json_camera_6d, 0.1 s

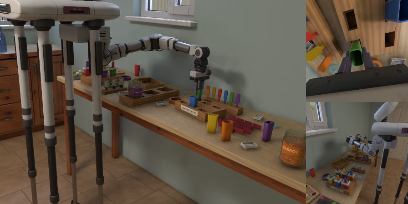R 255 -58 1661, -5 95 32, -81 15 -56, 27. Base. Camera 1407, 4 -95 -31
{"arm": {"position": [0.255, -0.058, 1.661], "rotation": [0.579, 0.288, -0.763, -0.814, 0.148, -0.562], "gripper": 0.027}, "base": [0.000, 0.000, 0.000]}

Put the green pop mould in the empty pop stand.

{"arm": {"position": [0.255, -0.049, 1.663], "rotation": [0.572, 0.290, -0.768, -0.819, 0.146, -0.555], "gripper": 0.043}, "base": [0.000, 0.000, 0.000]}
